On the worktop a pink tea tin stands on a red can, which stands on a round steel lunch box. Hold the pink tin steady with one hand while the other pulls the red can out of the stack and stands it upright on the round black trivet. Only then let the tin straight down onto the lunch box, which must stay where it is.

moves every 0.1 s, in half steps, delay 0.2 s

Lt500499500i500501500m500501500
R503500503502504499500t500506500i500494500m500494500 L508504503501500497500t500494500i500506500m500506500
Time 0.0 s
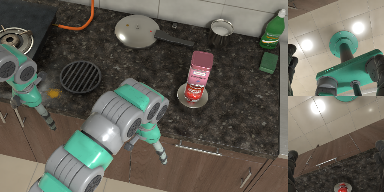C556 R512750367500600500416500555126t500425646i512574647m488574647e475678317 L428750393500600500584500445126t500575645i512426647m488426647e388682345

R510500507504512500500t500511500i500489500m500489500 L517508508504502494500t500489500i500511500m500511500
R518502516511524499500t500508503i500494502m500494502 L533516514508504490500t500491503i500507502m500507502
R527502525516536497500t500499499i500500499m500500499 L549524520510506484500t500500499i500500499m500500499
R536502532522546499500t500500499i500498499m500498499 L563532526514508478500t500500499i500502499m500502499
R541504536525554502500t500500498i500498499m500498499 L573538530517510475500i500502499m500502499
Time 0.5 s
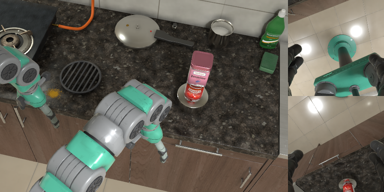C556 R515750370501600505424497565115t500434647i512566648m488566648e476678316 L433752395505600503582498443114t500566647i512435647m488435647e389683345

R542506540528558503500t500503499i500497499m500497499 L578540531518510472500t500497500i500503500m500503500
R542506538528558505500t500508501i500494501m500494501 L580540532520510471500t500489502i500508502m500508502
R542504540529556506500t500520503i500485502m500485502 L578540532520508471500t500479502i500517502m500517502
R543504542531556510500t500502501i500497501m500497501 L578538532520508471500t500498500i500502500m500502500
R543504542531556515500t500495499i500504499m500504499e511510499 L578540532521508473500t500507499i500495499m500495499
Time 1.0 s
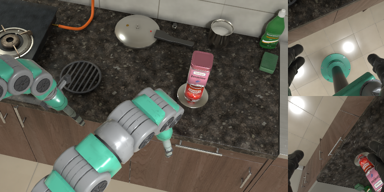C556 R526751380505597526464478591107t500437646i512561647m488561647e479679316 L453762404528595516576489435105t500561647i512439647m488439647e391687347

R543506542532556516500t500490498 L581540533522508472500t500512498
R542508540532554518500 L581540533524508471500i500494499m500494499
R541508541533552520500 L580540532524508471500
R541508543534552522500 L581538533522508472500
R540508544533550524500 L579542534523508474500
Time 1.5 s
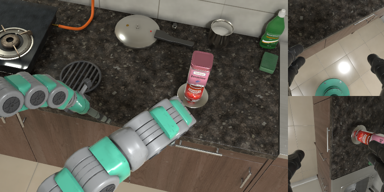C556 R537752391510588547514452587109t500436646i512562647m488562647e483682317 L475772413550581529567484427109t500564646i512438647m488438647e395695352

R540508544534548526500 L580540536525506473500
R538510544535546528500 L582536535525506473500
R536512545535544533500 L582536535525506473500
R537510547535544534500 L582540535525506473500
R535510548535542534500 L582536535525504473500
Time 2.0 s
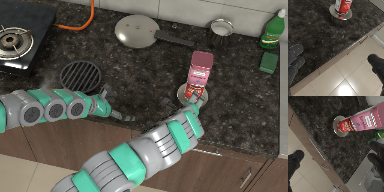C556 R548754403515574566560440554110t500436646i512563646m488563646e491686316 L497781423568562539559486420109t500564645i512437647m488437647e403708362

R533512549536538536500 L582536535526504475500
R531514549537536538500 L584536534526504475500e538606551
R529516548536534541500 L581530538526502475500e544610539
R526516547536532541500 L579528539524502476500e554610526
R524516548536528541500 L576530538524500476500e567602511
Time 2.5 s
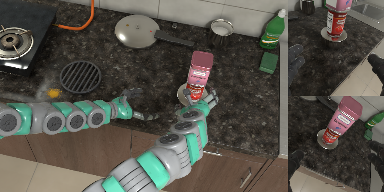C556 R557757416518556581589456510110t500436646i512563646m488563646e504693316 L519789433581536546552491415109t500564645i512437647m488437647e412730377

R520516548533524538500 L574524537524500476500
R515516544529522535500 L568520533523500478500
R509514535525516530500 L554516528519500483500
R504512524519510522500 L539508518512500488500
R502510514510506513500 L523502512507500492500
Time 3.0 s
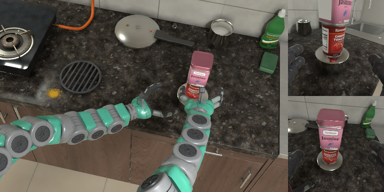C556 R563760428521538590598491481110t500436646i512563646m488563646e521707314 L538795443586512549550499413109t500564645i512437647m488437647e430753380

R499504507
L503502501501498497500
R500500500
L502502499
R498502505t500505500i500495500m500495500 L502504505t500494500i500504500m500504500
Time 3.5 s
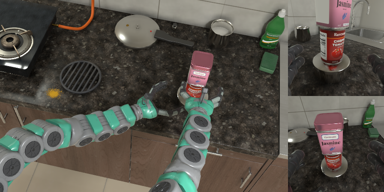C556 R564761431521534591597500477110t500436646i512563646m488563646e527714313 L543795445586505550550500413109t500564645i512437647m488437647e437759380

R494508516t500508501i500495501m500495501 L507506515
R494514531t500502500i500498500m500498500 L516506526i500504500m500504500
R498520549500498500500t500503501i500496501m500496501 L531506534t500500501i500501500m500501500
R503524560t500511501i500490501m500490501 L542506538502498499500t500491501i500508501m500508501
R507524565500498500500t500500499i500499500m500499500 L547508540t500499500i500502500m500502500
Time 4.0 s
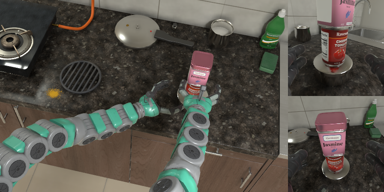C556 R563763436521534592597500478101t500441646i512559647m488559647e528716315 L545796449587506550550500413100t500558645i512441647m488441647e440761381

R513520562502498499500t500505500i500495500m500495500 L551504534t500494501i500507501m500507501
R513522562t500494499i500505499m500505499 L551502534t500504499i500499499m500499499
R510520557502500499500t500496499 L547500531t500498500i500503500m500503500
R510516550 L543502527500496500500t500503499i500497499m500497499
R507516541 L535498519
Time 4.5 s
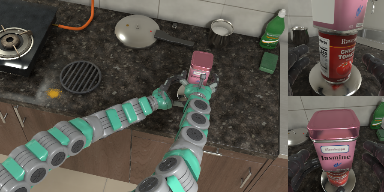C556 R565770453518535592598500480094t500444646i512555647m488555647e532722332 L558798458586505550550500414092t500555646i512446647m488446647e453770384

R506510528 L524504513
R505502515 L513498509501500497500
hold
hold
R500498500
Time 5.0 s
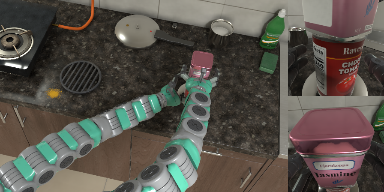C556 R567773461518534592598500480100t500441645i512558647m488558647e534726341 L565798462586505551551500414096t500557646i512444646m488444646e459778387

L501500502
hold
hold
Rt500508500i500495500m500495500 Lt500493500i500506500m500506500
Rt500514500i500489500m500489500 Lt500488500i500511500m500511500
Rt500514500i500488500m500488500 Lt500487500i500513500m500513500
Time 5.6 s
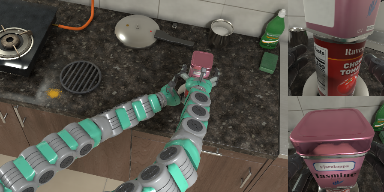C556 R567773461519534592598500480100t500441645i512558647m488558647e534726341 L565798462586505551551500414096t500557646i512444646m488444646e459778387

Rt500508500i500488500m500488500 Lt500492500i500512500m500512500
Ri500488500m500488500 Lt500507500i500512500m500512500
Rt500490500i500488500m500488500 Li500512500m500512500
Ri500488500m500488500 Lt500505500i500501500m500503500
Rt500507500i500496500m500496500 Lt500489500i500506500m500506500
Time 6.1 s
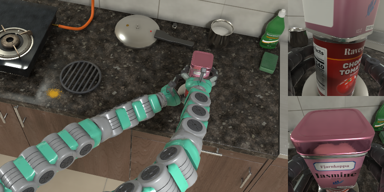C556 R567773461519534592598500480072t500454646i512542647m488542647e534726341 L565798462586505551551500414073t500550646i512460646m488460646e459778387

Rt500523498i500489498m500489498 Lt500475498i500513498m500513498
Rt500535495i500483496m500483496 Lt500467495i500522496m500522496
Rt500529496i500479495m500479495 Li500522495m500522495
Rt500532494i500473493m500473493 Lt500469494i500527494m500527494
Lt500469494
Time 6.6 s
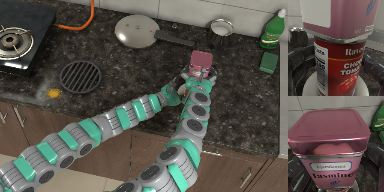C556 R567773461519534592598500480068t500453645i512537647m488537647e534726341 L565798462586505551551500414068t500547646i512461647m488462647e459778387

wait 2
R500494500
R500490500 L500498500
R500486500 L499494498
R500488500 L497492499
L488492499
R499496498 L476494500500498500500
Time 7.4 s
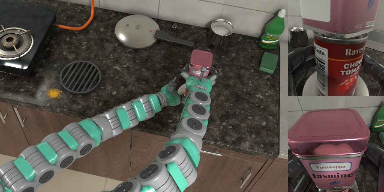C556 R567771461519534592598500480067t500452645i512537646m488537646e533724341 L565798462586505551551500414068t500547645i512462647m488462647e459778387

L453494499500494500500
L433492502500492500500e461464482
L413496507500492500500
R500500500 L404496511500490500500
L397496514500490500500
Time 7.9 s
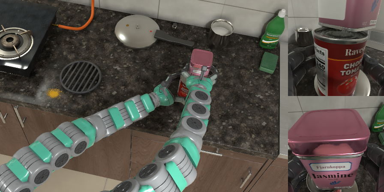C556 R567770461519534592598500480067t500452645i512537646m488537646e533724341 L556797462584505554554500416068t500547645i512462647m488462647e453772384

L396496517500490500500
R500498500 L395500519498490501500e410484510
L395496521500490500500e408484515
L394502522500488500500e404478530
L394496524500490500500e404474535
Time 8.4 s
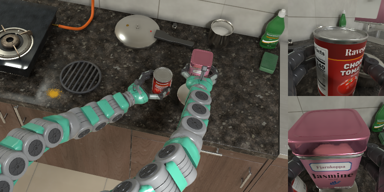C556 R567770461519534592598500480067t500452645i512537646m488537646e533724341 L529797465579505561561500421068t500547645i512462647m488462647e432764385

L393498525500490500500e406474536
R500500500 L392496527500490500500e405480532
L393500527501490502500
L393498527500492500500
R499498498 L397498525500492500500e415488521
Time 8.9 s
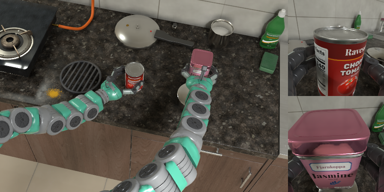C556 R567770461519534592598500480067t500452645i512537646m488537646e533724341 L501797471572505569569500428068t500547645i512462647m488462647e408759393

L400502526500492500500e421488520
L400502526500490500500
R500498500 L398500527500490500500
L399504524500492500500e429488513
L398508527500492500500
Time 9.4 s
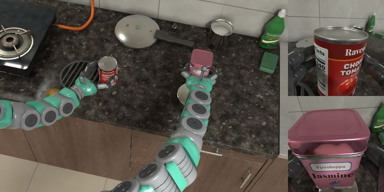C556 R567770461519534592598500480067t500452645i512537646m488537646e533724341 L474798478565505576576500435068t500547645i512462647m488462647e385758398

L405516523498492501500
R500500500 L420514521500492500500
L441516516501494502500
L462518508500494500500
L482512504
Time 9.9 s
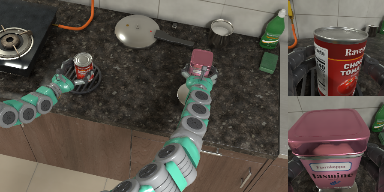C556 R567770461519534592598500480067t500452645i512537646m488537646e533724341 L450801483559505580580500441068t500547645i512462647m488462647e367758400

hold
hold
hold
hold
L499502498
L500508500
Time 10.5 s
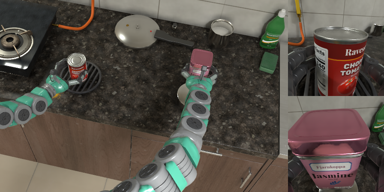C556 R567770461519534592598500480067t500452645i512537646m488537646e533724341 L445804485557505582582500443068t500547645i512462647m488462647e364760400

L500510500
L500508500
L500504500
L500504500
L500504500
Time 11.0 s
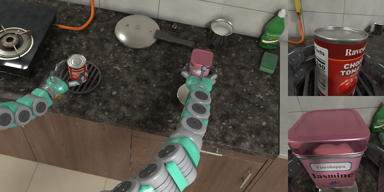C556 R567770461519534592598500480067t500452645i512537646m488537646e533724341 L445806485557505582582500443068t500547645i512462647m488462647e364761401

L500504500
L500504500
L500506500
L500506500
L500498500
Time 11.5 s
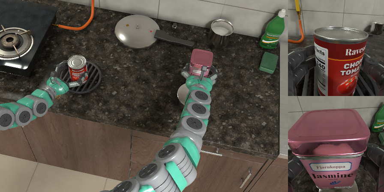C556 R567770461519534592598500480067t500452645i512537646m488537646e533724341 L445807485557505582582500443068t500547645i512462647m488462647e365762401

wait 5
R500500500 Lt500473496i500522495m500522495
L499500498t500488500i500509499m500510499
R500502500 Lt500501500i500499500m500499500
L500500500t500501500
R500502500 Lt500501500i500498500m500498500
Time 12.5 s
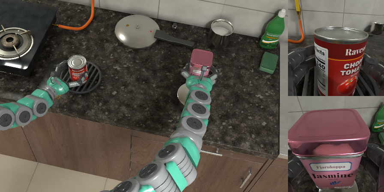C556 R567770461519534592598500480067t500452645i512537646m488537646e533724341 L445807485557505582582500443068t500547645i512462647m488462647e365762401

R499504498 L499500498t500501500i500498500m500498500
R499514498 L493500490t500504500i500495500m500495500
R500526500 L486498478499500503500t500510500i500487500m500486500
R500542500 L473494460495500504500t500515500i500482500m500482500
R500556500 L462486449492500506500t500517500i500480500m500480500
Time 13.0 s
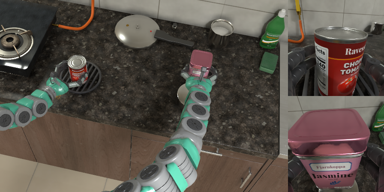C556 R567772461519534592598500480067t500452645i512537646m488537646e533726341 L444807484557505582582500443075t500550645i512459647m488459647e364762401

R502562499 L456478443488502508500t500510500i500485500m500486500
R502562499 L458470442486502508500t500505500
R500558500 L462460445486502508500t500499500
R497554499 L465456452485502511500
R496544500 L472456462487502510500
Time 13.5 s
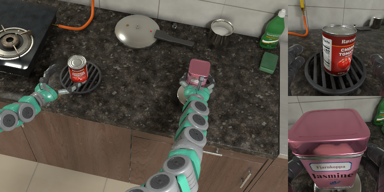C556 R567786461519534592598500480067t500452645i512537646m488537646e538740340 L435803470556515581582500443116t500568646i512436647m488436647e351753393

R498534501 L480460472488502508500
R500526500 L484460479490502507500
R499522498 L486466484492502506500
R499518498 L491474489494500505500
R500512500 L496482495495500502500
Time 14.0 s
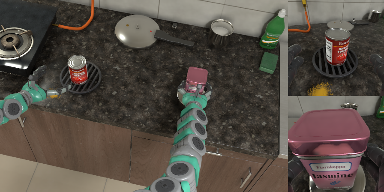C556 R567797461518535592598500481067t500452645i512537646m488537646e540749340 L428792461555527579582500443115t500567646i512435647m488435647e347734381

R500508500
L499500498
hold
R502500499 L500500500
hold
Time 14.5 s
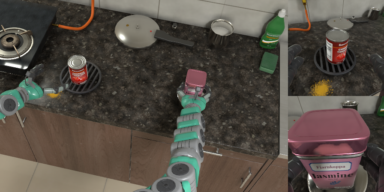C556 R567800461518534592598500480067t500452645i512537646m488537646e540750340 L427789459555531578582500442115t500567646i512435647m488435647e347728377

hold
Rt500529496i500476495m500476495
Rt500513499i500489498m500489498 L500498500
Rt500499500i500500501m500500501
Rt500499500i500501500m500501500 L500498500
Rt500499500i500502500m500502500 L500498500
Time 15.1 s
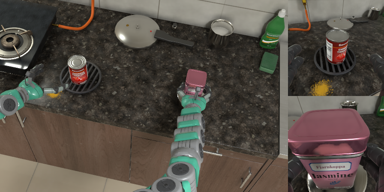C556 R567800461519534592598500480068t500452645i512537646m488537646e540750340 L427788459555531578582500442115t500567646i512435647m488435647e347728377

R499500498t500499500i500502499m500502499 L500496500
R496500486t500497500i500504500m500504500
R495498469498500501500t500491500i500514500m500514500
R490488454t500486500i500518500m500518500e506474455
R486478440496500502500t500483500i500521500m500521500e502450451
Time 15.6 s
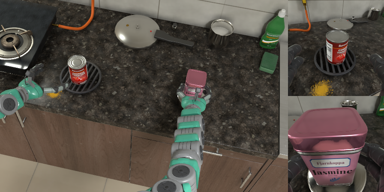C556 R567800459519534592598500480076t500448645i512541646m488541646e540751339 L427788459555532578582500442115t500567646i512435647m488435647e347727377

R483464433494500501500t500489501i500516500m500516500e493428446
R482450427491500500500t500494500
R481434434490498502500t500499500
R484416450490496502500t500502500
R489416466488498503500t500502500e480466447
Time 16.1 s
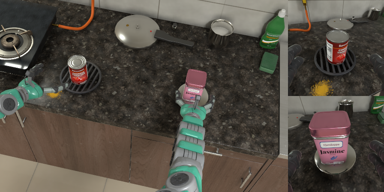C556 R564791443520539590598499479117t500431646i512565647m488565647e539736327 L427788459555532578582500442115t500567646i512435647m488435647e347727377

R490420474488498503500t500502500e476448471
R494432483492498501500e480452485
R496452491495500502500
R497474497496500502500
hold
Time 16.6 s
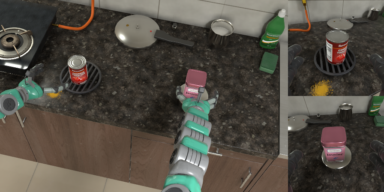C556 R562772435518546587598500480115t500433646i512565647m488565647e533726315 L427788459555531578582500442115t500567646i512435647m488435647e347727377

hold
hold
hold
hold
hold
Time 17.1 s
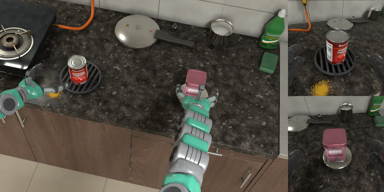C556 R561770435517547586598500480115t500433646i512565647m488565647e533724315 L427788459555531578582500442115t500567646i512435647m488435647e347727377

hold
hold
hold
hold
hold
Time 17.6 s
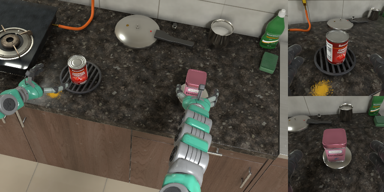C556 R561770435518547586598500480115t500433646i512565647m488565647e532724315 L427788459555532578582500442115t500567646i512435647m488435647e347727377

done
